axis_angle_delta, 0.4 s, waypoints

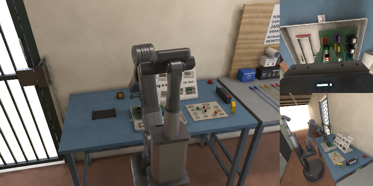R 460 -12 861, 1 0 -100, 100 1 1, 20. Base. Camera -721 185 1771, 84 -12 -53, -16 -99 -3

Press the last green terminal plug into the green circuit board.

position: 0.1 0.0 0.2; gripper: 2.4
base: 0.0 0.0 0.0
